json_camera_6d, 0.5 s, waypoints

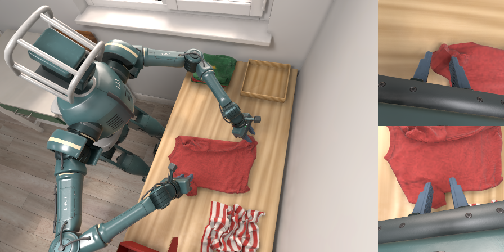R -9 214 915, 41 -12 90, 90 -10 -43, 32. L 295 50 1039, 57 54 62, -46 83 -30, 34. Base. Camera 1045, -14 -42 -89
{"right": {"position": [-0.009, 0.214, 0.915], "rotation": [-0.145, -0.987, -0.064, 0.899, -0.104, -0.426], "gripper": 0.032}, "left": {"position": [0.295, 0.050, 1.039], "rotation": [0.681, 0.116, -0.723, -0.464, 0.832, -0.303], "gripper": 0.034}, "base": [0.000, 0.000, 0.000]}

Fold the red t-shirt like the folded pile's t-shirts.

{"right": {"position": [-0.009, 0.214, 0.915], "rotation": [-0.145, -0.987, -0.064, 0.899, -0.104, -0.426], "gripper": 0.032}, "left": {"position": [0.300, 0.064, 1.056], "rotation": [0.680, 0.116, -0.724, -0.464, 0.832, -0.303], "gripper": 0.029}, "base": [0.000, 0.000, 0.000]}
